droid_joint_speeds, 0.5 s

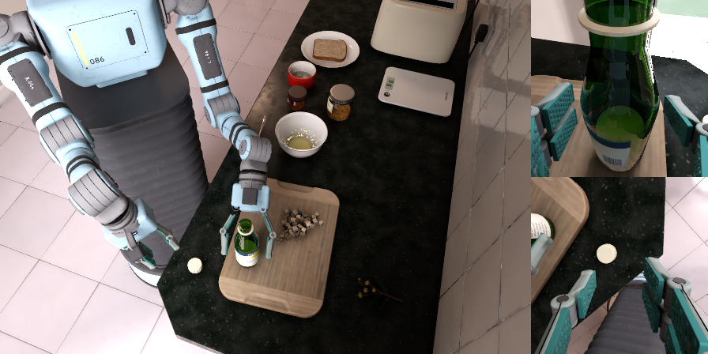R joints 69 -12 48 9 -110 -164, 558 -55 135, 8 25 -97, 0 -97 -25, 46. L joints 28 1 87 33 -60 -32, 609 115 76, 77 -45 -45, -50 -86 0, 85. Torso joints 388. Camera 993 -16 915, -53 25 -81, 42 91 0

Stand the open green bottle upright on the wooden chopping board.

[0.00, 0.00, 0.00, 0.00, 0.00, 0.00, 0.62, -0.13, 0.18, 0.54, 0.06, -0.32, 0.27, 0.29, 0.000]
